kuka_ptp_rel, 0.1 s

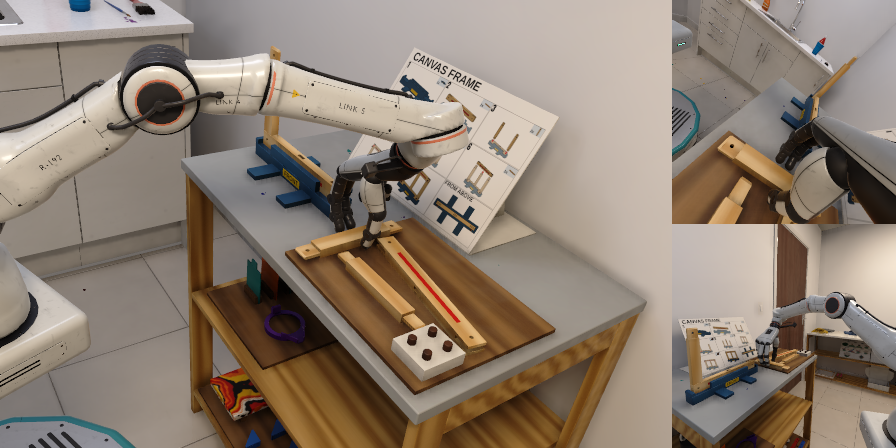R joints 41 48 54 -109 -114 102, 612 -323 35, 0 0 -100, 31 95 0, 44, tips 21 34 177, 34 99 178, 9 99 178, -14 57 94, -30 56 85. Torso joints 374. Base. Camera -251 -862 671, 70 48 -52, 61 -79 10

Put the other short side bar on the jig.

PTP_REL {A1 0.02, A2 0.08, A3 -0.10, A4 0.02, A5 -0.04, A6 0.01}
